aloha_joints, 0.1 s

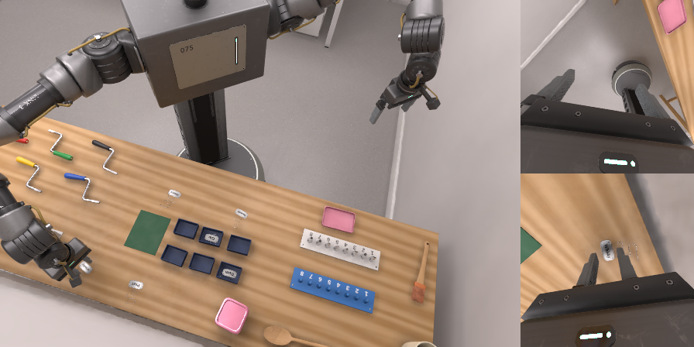R joints 95 69 -123 91 -61 1 -96, 431 -562 34, 0 0 -100, 47 -88 0, 34. L joints -29 132 23 113 -63 28 139, 441 452 292, 0 0 -100, 0 -100 0, 110. Torso joints 768. Base. Camera 818 -209 1100, -38 23 -89, 42 91 6
[-0.500, 2.302, 0.396, 1.975, -1.095, 0.482, 2.424, 1.00, 1.658, 1.211, -2.151, 1.592, -1.073, 0.023, -1.681, 0.31, 0.768, 0.000, 0.000, 0.000]

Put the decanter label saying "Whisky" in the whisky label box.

[-0.501, 2.302, 0.396, 1.976, -1.095, 0.481, 2.424, 1.00, 1.613, 1.198, -2.153, 1.569, -1.026, 0.017, -1.686, 0.31, 0.768, 0.000, 0.000, 0.000]
